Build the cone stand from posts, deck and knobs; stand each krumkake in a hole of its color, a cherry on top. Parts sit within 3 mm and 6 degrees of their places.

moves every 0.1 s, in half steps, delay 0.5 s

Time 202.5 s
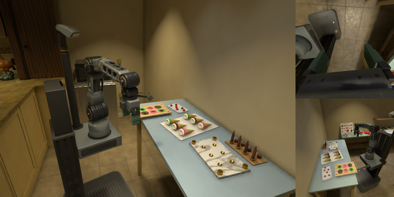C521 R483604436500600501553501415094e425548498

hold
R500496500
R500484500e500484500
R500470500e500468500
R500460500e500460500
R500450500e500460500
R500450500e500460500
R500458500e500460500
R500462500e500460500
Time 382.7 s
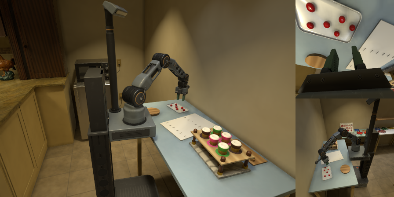C521 R573642594495600492585500448037e525548543

R500508502
hold
hold
R500522498
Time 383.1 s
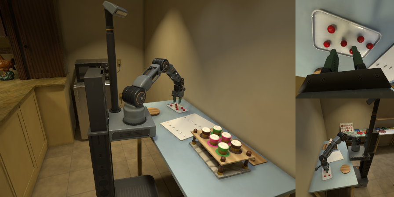C521 R569655608499600499585500448037e525558552

R501542496500500498497
R501542496
R500530498
R498518500
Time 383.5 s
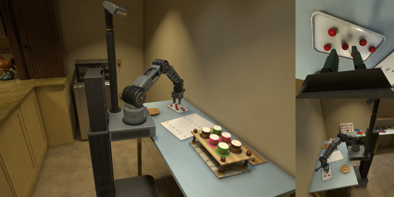C521 R569657609500600500585500448037e525560553

R500506500
hold
R500498500502500500497
hold
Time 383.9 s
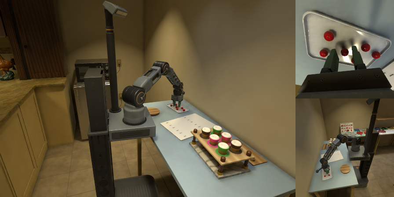C521 R569664608500600500585499448037e526564554

R500500500500500500497
hold
R500500500500500500497
hold
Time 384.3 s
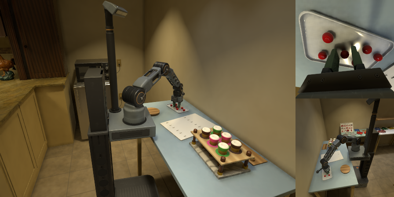C521 R569666608500600500585500448031e527565555

R500500498500500500497
hold
R500500500500500500497
hold
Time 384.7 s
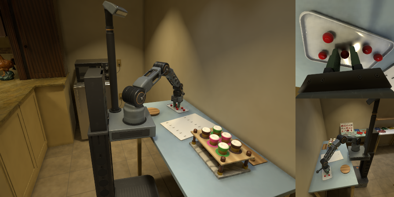C521 R569666608500600500585500448025e527565555

R500500500500500500497
hold
R500498500500500500497
hold
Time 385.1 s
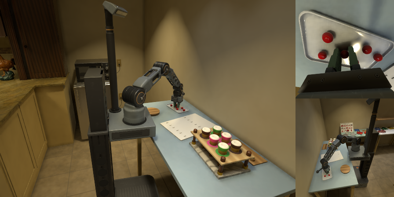C521 R569666608500600500585500448020e527565555

R500500500
hold
R500500500500500500497
R500496500
R500476498
R502452490500502500500
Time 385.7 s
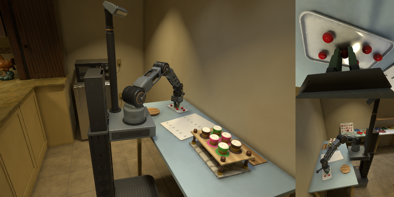C521 R569666608500600500585500448019e527565555

R507434469500508500500
R512428445500512500500
R519432426500518500500
R521442416500522502500
R524452411500522502500
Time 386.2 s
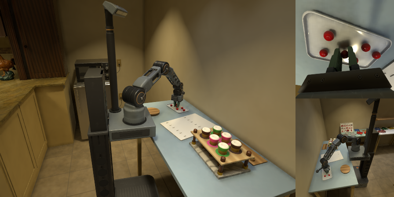C521 R569662608501600500585500448019e526563554

R525460407498522500500
R523464402498524500500
R523468402500524502500
R525470403500524502500
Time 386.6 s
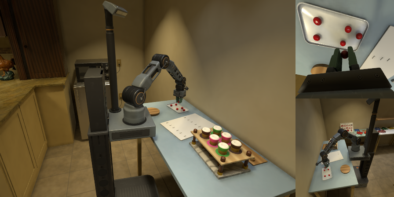C521 R572647595501600501579500439019e524550545

R525474401498524500500
R525476401498524500500
R525476401500526500500
R525478401500526500500
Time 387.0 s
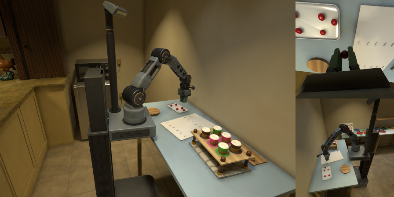C521 R577638574500600500567500426019e523539533

R525480401498524500500
R525484401498524500500
R526484399498524500500
R526486399498524500500
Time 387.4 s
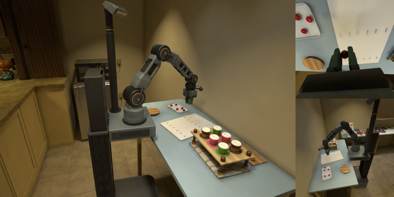C521 R583632552500600500552500415019e522533521

R525486401500526500500
R525488401500526500500
R526490399498524500500
R526492399498524500500
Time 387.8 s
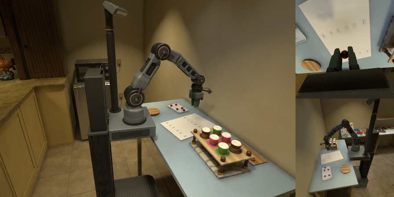C521 R589628530500600500534500406019e522530511

R526494399500526500500
R526498399500526500500
R526500399498524500500
R523504404498524500500
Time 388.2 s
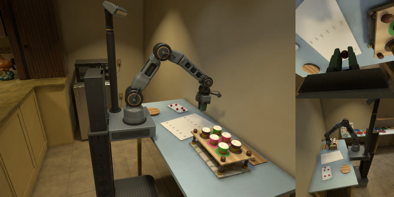C521 R594625508500600500516500401019e523529503

R522510412500522500500
R516518436500516500500
R510522461498510500500
R505514483
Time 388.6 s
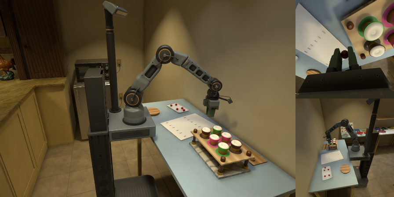C521 R600624485500600500496500400019e526532494

hold
hold
hold
hold
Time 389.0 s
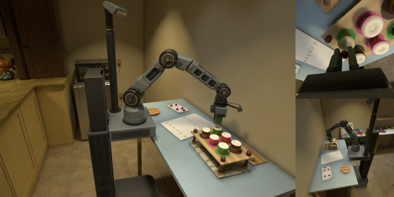C521 R604627468500600500482500402019e531536486

R502510502
R506518503500502500500
R504520501
R502516500
R500510500
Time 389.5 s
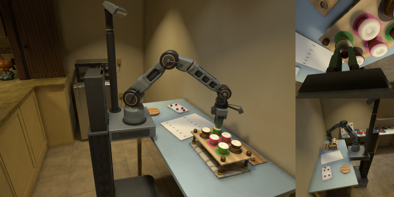C521 R605628467500600500481500402019e532538485

hold
hold
hold
R500500500500500500511
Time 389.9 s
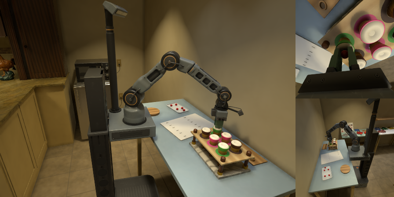C521 R606632467500600500480500402019e534539485

hold
hold
hold
hold
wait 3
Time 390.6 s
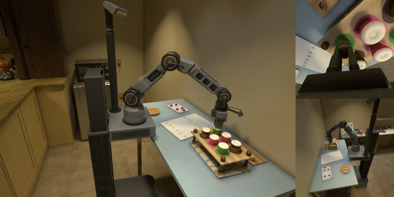C521 R606632467500600500480500402019e534539485

R497480506
R496462516500498500505
R487460543500492500500
R481470572500488500500
R476482591500486500500
R473492599502484500500
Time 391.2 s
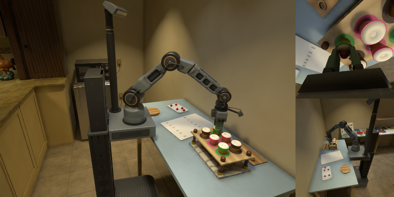C521 R606632467500600500480500402030e534539485

R472498601502484500500
R472502601500484500500
R472506601500484500500
R472510601502484500500
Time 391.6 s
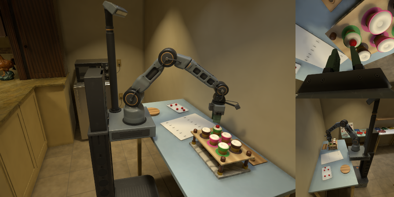C521 R603625477500600499485499401030e529534490

R472512601502486500500
R474514601502486500500
R472516601502484500500
R473518599500484500500
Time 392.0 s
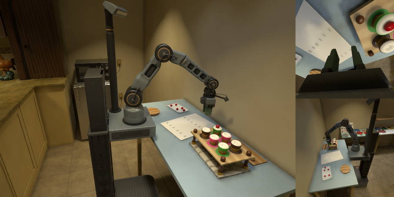C521 R597624499500600499497499400035e524530499

R473518599500484500500
R475520599502484502500
R475522599502486500500
R473524599502486500500
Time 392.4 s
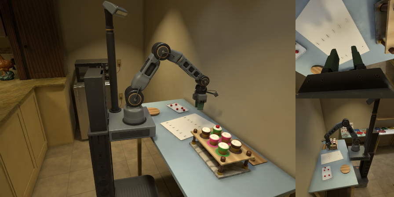C521 R590627521500600500509500400035e521529507

R473526599502484500500
R475528597502484500500
R475532597500484500500
R473534595500486500500
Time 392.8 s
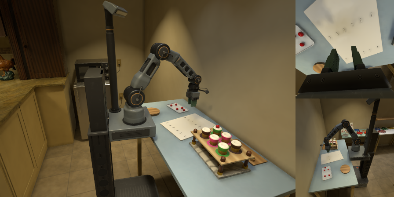C521 R584631544500600500521500402035e521531516

R474538593502486500500
R476542589502486500500
R479550582502488500500
R481554570502490500500
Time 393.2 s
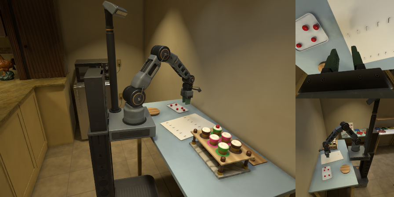C521 R578637565500600500533500405035e522535527

R487548545500492500500
R495538521
R499522508
hold
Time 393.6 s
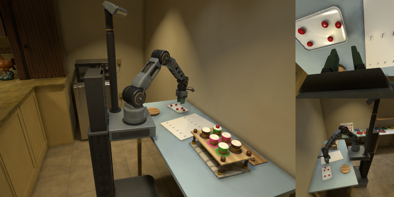C521 R572645586500600500543500410035e524544539

hold
hold
hold
hold
